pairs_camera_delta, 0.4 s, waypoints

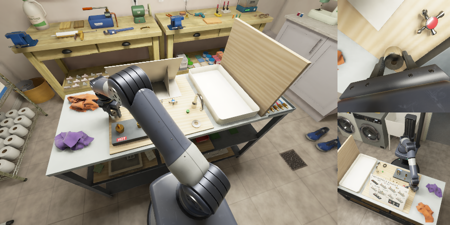R -318 11 813, 1 62 78, 97 17 -15, 51. Base. Head -17 52. Camera 682, 0 -62 -79

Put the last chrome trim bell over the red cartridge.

position x=+20 y=-28 z=-93 rotation rx=+0.0 ry=+0.1 rz=-0.1 grip=-5 | base forward=+0 left=+0 turn_left=+0.0
